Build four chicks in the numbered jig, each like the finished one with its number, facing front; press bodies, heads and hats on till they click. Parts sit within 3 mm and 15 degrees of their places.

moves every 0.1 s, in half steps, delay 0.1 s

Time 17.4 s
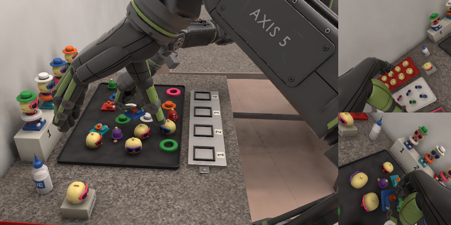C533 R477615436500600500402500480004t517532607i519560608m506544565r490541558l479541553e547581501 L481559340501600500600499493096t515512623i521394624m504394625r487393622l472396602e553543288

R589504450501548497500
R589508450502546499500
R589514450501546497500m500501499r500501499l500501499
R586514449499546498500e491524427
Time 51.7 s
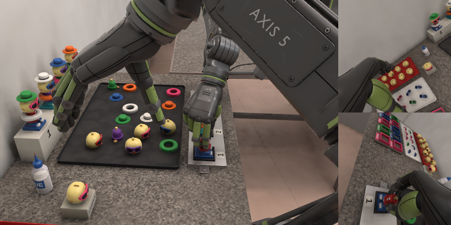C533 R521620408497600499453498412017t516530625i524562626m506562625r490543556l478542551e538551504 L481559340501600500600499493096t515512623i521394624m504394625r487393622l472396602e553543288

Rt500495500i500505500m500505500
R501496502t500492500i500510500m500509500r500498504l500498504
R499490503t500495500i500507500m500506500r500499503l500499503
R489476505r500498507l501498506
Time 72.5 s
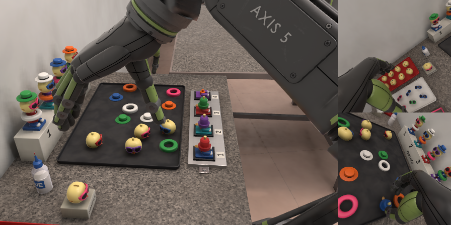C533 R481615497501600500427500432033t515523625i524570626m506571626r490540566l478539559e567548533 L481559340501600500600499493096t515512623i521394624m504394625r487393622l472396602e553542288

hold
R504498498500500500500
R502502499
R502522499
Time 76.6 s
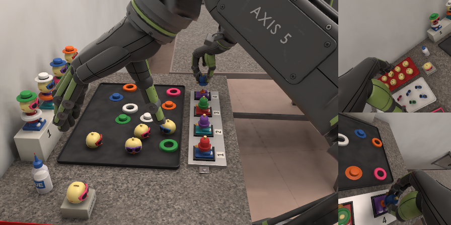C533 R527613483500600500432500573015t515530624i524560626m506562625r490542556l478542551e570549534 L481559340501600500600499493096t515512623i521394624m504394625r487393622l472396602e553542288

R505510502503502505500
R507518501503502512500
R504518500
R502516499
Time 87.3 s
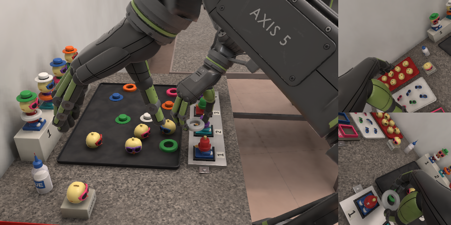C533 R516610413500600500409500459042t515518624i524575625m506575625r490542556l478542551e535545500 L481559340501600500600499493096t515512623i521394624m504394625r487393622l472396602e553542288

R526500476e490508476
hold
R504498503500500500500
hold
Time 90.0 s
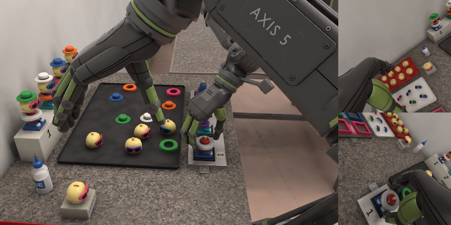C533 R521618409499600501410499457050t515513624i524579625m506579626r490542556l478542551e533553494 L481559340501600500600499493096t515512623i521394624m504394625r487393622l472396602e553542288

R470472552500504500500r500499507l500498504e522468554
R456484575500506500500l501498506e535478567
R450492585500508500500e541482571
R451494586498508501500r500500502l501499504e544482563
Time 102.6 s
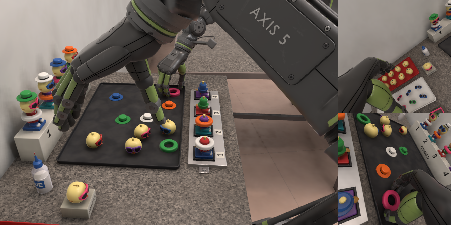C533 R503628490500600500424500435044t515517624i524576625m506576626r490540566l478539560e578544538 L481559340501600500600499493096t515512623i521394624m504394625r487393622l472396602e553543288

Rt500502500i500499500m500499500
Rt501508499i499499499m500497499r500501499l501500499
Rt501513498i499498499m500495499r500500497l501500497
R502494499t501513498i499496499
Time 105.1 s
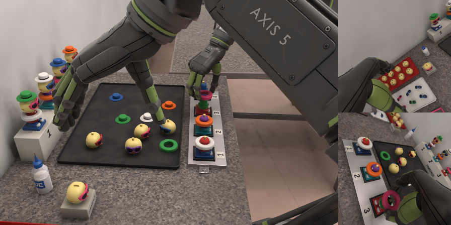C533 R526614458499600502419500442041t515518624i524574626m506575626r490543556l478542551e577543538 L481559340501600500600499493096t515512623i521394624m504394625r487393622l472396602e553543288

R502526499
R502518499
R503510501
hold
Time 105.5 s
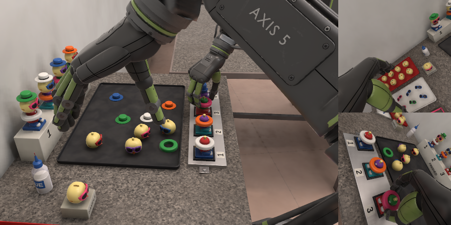C533 R526619458498600503419500442041t515518624i524574626m506575626r490543556l478542551e575545537 L481559340501600500600499493096t515512623i521394624m504394625r487393622l472396602e553543288

hold
hold
hold
R501498502
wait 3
Rt500505499i500497499m500497499
R501500502t500501500i500499500m500499500
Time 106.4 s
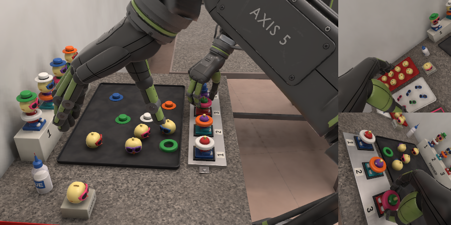C533 R525619458498600503418500442041t515518624i524574625m506575626r490543556l478542551e575545537 L481559340501600500600499493096t515512623i521394624m504394625r487393622l472396602e553543288

Rt500498500i500502500m500502500
Rt500496500i500505500m500505500
R502496499
R502490499i500504500
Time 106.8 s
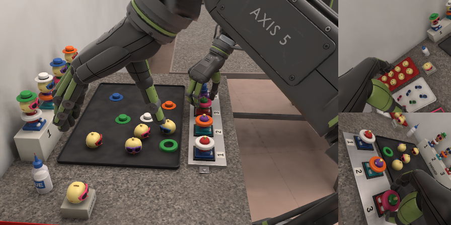C533 R525619458498600503418500442048t515515624i524578625m506578626r490543556l478542551e575545537 L481559340501600500600499493096t515512623i521394624m504394625r487393622l472396602e553543288

R496470493500498500500t500499500r500499502l500499501
R490454485500496500500r500498506l501498505
R475456459499490498500r500498505l500498504
R459468435499484498500r500497505l501498506
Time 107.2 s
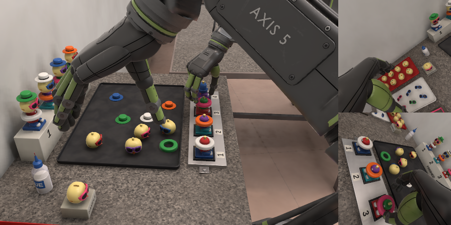C533 R524613456498600503420500440052t515513624i524580625m506580626r490541559l478540554e574543536 L481559340501600500600499493096t515512623i521394624m504394625r487393622l472396602e553543288

R449482423499480498500r500498503e409476446
R448494421497480499500r500499503l501500504e411478437
R450502420497480499500e419488435
R451508422498482501500r500500502e426498431
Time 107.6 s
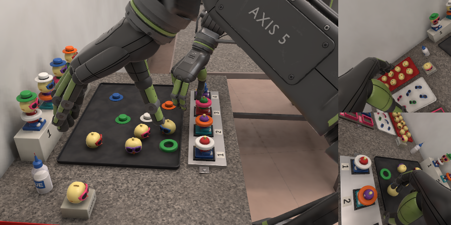C533 R512610439499600502429501429052t515513624i524580625m506580626r490539564l479539559e556538525 L481559340501600500600499493096t515512623i521394624m504394625r487393622l472396602e553542288

R452516424498482501500r500501501l500500501
R452516425498482501500r500501501
R458520436497484499500r500501501
R467518451497488499500
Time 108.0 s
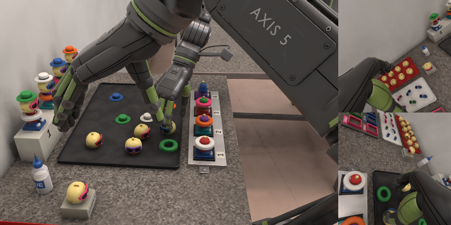C533 R502614422500600501440501420052t515513624i524580625m506580626r490540565l479539560e542538510 L481559340501600500600499493096t515512623i521394624m504394625r487393622l472396602e553542288

R483512475498492501500
hold
R504498503
hold
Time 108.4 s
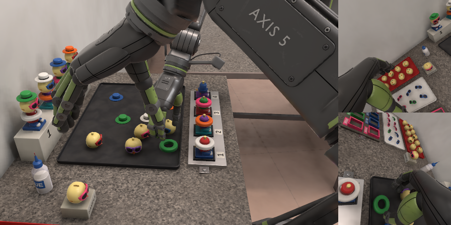C533 R498616417500600500444500417052t515513624i524580625m506580626r490540566l478539560e537540503 L481559340501600500600499493096t515512623i521394624m504394625r487393622l472396602e553542288

hold
hold
R504518503
R504536503
R504544503
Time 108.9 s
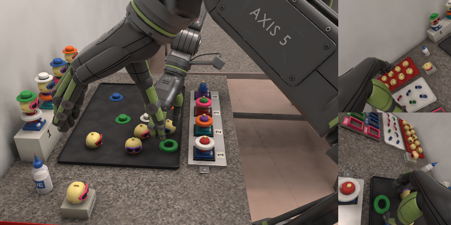C533 R498617417500600500444500417052t515513624i524580625m506580626r490540566l478539560e537541503 L481559340501600500600499493096t515512623i521394624m504394625r487393622l472396602e553542288

R503538501
R503532501
R503524501t500505500i500495500m500495500e497512495
R501512502
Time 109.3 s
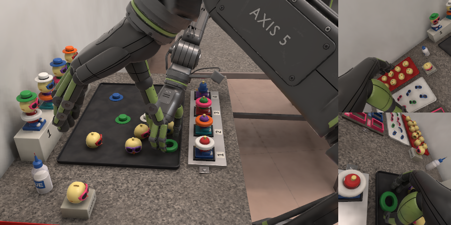C533 R498626417500600500444500417052t515513624i524580625m506580626r490540566l479539560e536547502 L481559340501600500600499493096t515512623i521394624m504394625r487393622l472396602e553542288

R501502502t500505500i500495500m500495500
Rt500500501i500495500m500495500
Rt500501500i500499500m500499499
Rt500507499i499498499m500497499r500500499l500500499
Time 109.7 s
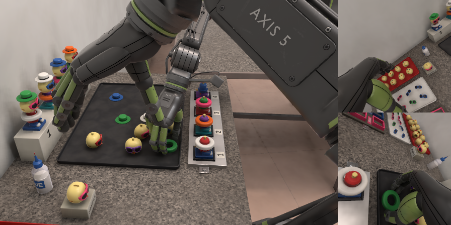C533 R498628417500600500444500417044t515516624i524575626m506576626r490540566l479539560e536548501 L481559340501600500600499493096t515512623i521394624m504394625r487393622l472396602e553543288

Rt501513498i499497499m500497499r500500497l501500497
Rt501513498i499495499m500495499
R504494503i500494500m500494499r500500497
R505472511500502500500r500500497l501500497
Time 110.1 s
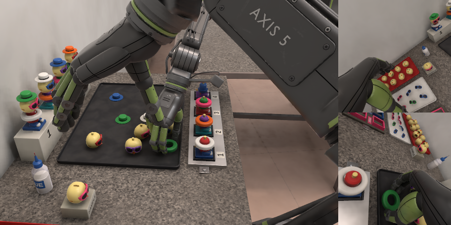C533 R498628417500600500444500417042t515518624i524575625m506575625r490540563l479539558e536548501 L481559340501600500600499493096t515512623i521394624m504394625r487393622l472396602e553543288

R510448520500504500500
R520436541500506500500i499494499r500500497
R529438564500510500500r500500497l500500498
R535450581500512500500e557468572
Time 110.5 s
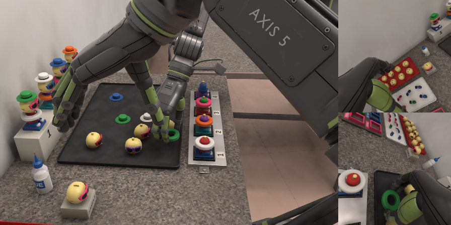C533 R500619422500600500441500419042t515518624i524575626m506575625r490540560l479539555e539542507 L481559340501600500600499493096t515512623i521394624m504394625r487393622l472396602e553543288

R540464587500512500500r500501498l500500498e567476574
R542476591500512500500e575484572
R540480592502514499500e579488566
R541486593501514497500r499501499l500501499e590498565
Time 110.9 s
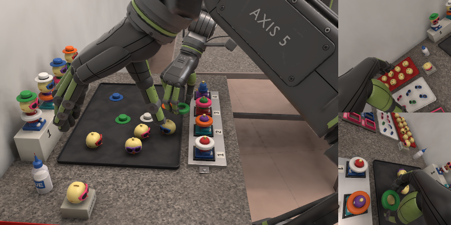C533 R508611440499600500434499425042t515518624i524575626m506575625r491540558l479539553e554537523 L481559340501600500600499493096t515512623i521394624m504394625r487393622l472396602e553543288

R543490593499514498500e599502561
R543494593500514500500e604506554
R543496593502514499500r500501499l500501499
R541500593502514499500
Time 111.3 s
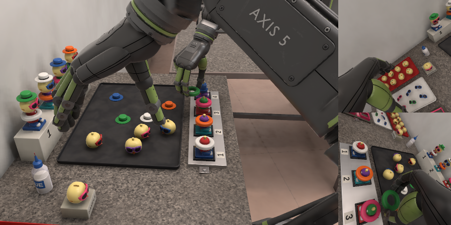C533 R517609460499600500426499432042t515518624i524575626m506575625r490541557l479540552e575538537 L481559340501600500600499493096t515512623i521394624m504394625r487393622l472396602e553543288

R539502590500514500500
R536502578500512500500
R528502562502508499500
R517500534502504499500
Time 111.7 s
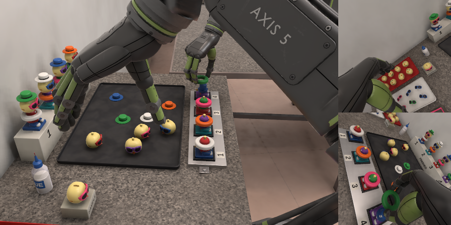C533 R526609479499600500420499440042t515518624i524575626m506575625r490542556l478541551e599543543 L481559341501600500600499493096t515512623i521394624m504394625r487393622l472396602e553543288

R505498511
hold
hold
hold
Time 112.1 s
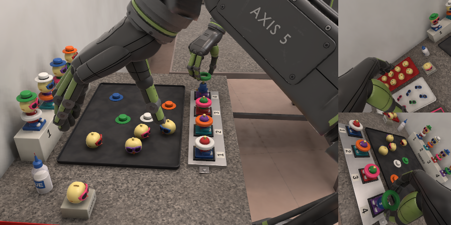C533 R527610483500600500419500442042t515518624i524575626m506575625r490542556l478541551e605544543 L481559340501600500600499493096t515512623i521394624m504394625r487393622l472396602e553543288

hold
R504512498
R503528496
R503534496
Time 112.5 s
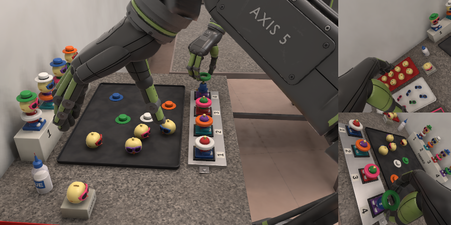C533 R527611483500600500419500442042t515518624i524575626m506575625r490542556l478541551e604544543 L481559340501600500600499493096t515512623i521394624m504394625r487393622l472396602e553543288

R502530499
R503524501499500503500
R502518499
R502508499
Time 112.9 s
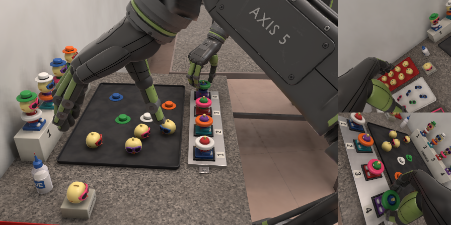C533 R527618483500600500419500442042t515518624i524575626m506575625r490542556l478541551e602544543 L481559340501600500600499493096t515512623i521394624m504394625r487393622l472396602e553543288

Rt499511498r500501499l500501500
hold
hold
R503500501t500506499i500497499m500497499
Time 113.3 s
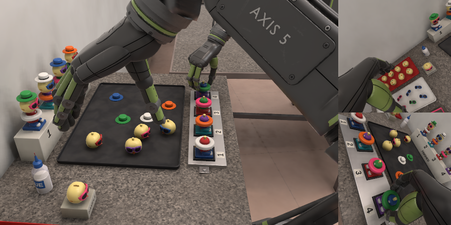C533 R527619483499600500419499442042t514518624i524575625m506575625r490543556l478542551e601545543 L481559340501600500600499493096t515512623i521394624m504394625r487393622l472396602e553543288

Rt501500500i500501500m500499500r500499500l500499500
Rt501498500i500503500m500502500
Rt501496500i500505500m500504500
R502496499m500504500
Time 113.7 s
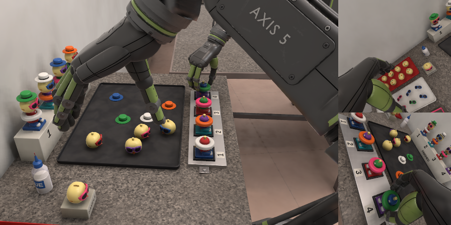C533 R528619483499600500419499442045t515516624i524576625m506576626r490542556l478541551e602545543 L481559340501600500600499493096t515512623i521394624m504394625r487393622l472396602e553543288

R501488497500502500500i500503500m500504500r500500501
R493468490500506500500r500499502l501500501
R482452477500510500500m500501500r500499506l501498505
R466450457500520500500r500499504l501499504
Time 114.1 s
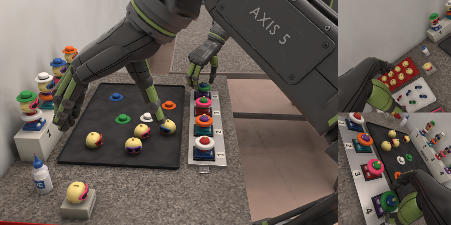C533 R527616482499600500417499444052t515513624i524580625m506580626r490542557l478541551e601544543 L481559341501600500600499493096t515512623i521394624m504394625r487393622l472396602e553543288

R448458439502530499500r499501505
R439472430502536499500r500500505l501499503
R438482428500538500500
R438490428498538501500r500499503l501499503
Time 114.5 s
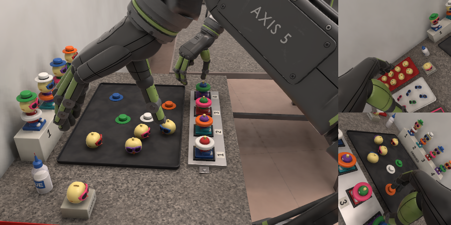C533 R517608471500600501408500461052t515513624i524580625m506580626r490541563l479540556e583541539 L481559340501600500600499493096t515512623i521394624m504394625r487393622l472396602e553543288

R440496427498538501500l500500502e381496438
R441502429500538500500r500500501e385496425
R441506429500538500500e393502417 Le503498501
R441510429500536500500l500500501e404512409
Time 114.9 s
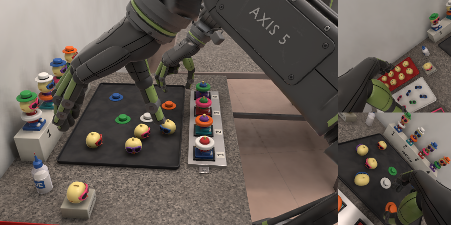C533 R503607455500600500401500488052t515513624i524580625m506580626r490540566l479539559e557539526 L481559340501600500600499493096t515512623i521394624m504394625r487393622l472396602e552543288

R438514428499536503500e414514406
R439524430500538500500e424522399 Le498500501
R440522431500536500500e435520398
R451530441500530500500
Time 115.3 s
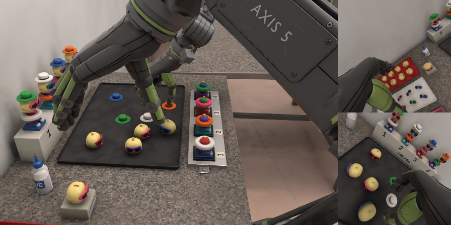C533 R489610440500600500401500516052t515513624i524580625m506580626r490540566l479539560e539542506 L481558340500600500600500493096t515512623i521394624m504394625r487393622l472396602e553542288

R461520452499524503500
R479512475501514502500
hold
hold
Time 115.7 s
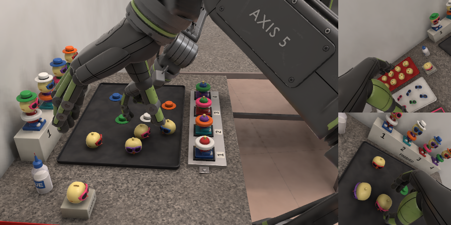C533 R480616429501600501406500533052t515513624i524580625m506580626r490540566l479539560e531547490 L481559340501600500600499493096t515512623i521394624m504394625r487393622l472396602e553543288

R504498503498500501500
hold
R503502501
R501520502
